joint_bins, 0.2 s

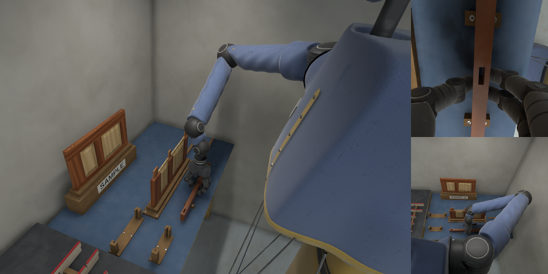R joints 73 46 -122 121 -55 -32 -19, 453 -239 39, -1 0 -100, -100 3 1, 13, tips 0 -18 176, 15 17 177, -15 18 177. Torso joints 927. Base. Camera 246 601 972, 19 -80 -58, -95 -30 11

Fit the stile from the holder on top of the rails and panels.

135 130 131 136 117 134 142 1 128 128 128 128 128 128 128 128 128 128 128 128 128
